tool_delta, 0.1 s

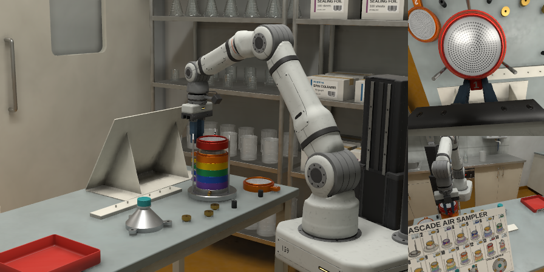R -22 437 2048, -1 100 0, -61 -1 -79, 23. Base. Camera 621, 0 20 98, 100 0 0

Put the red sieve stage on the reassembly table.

R500500465500500500477 B500500500
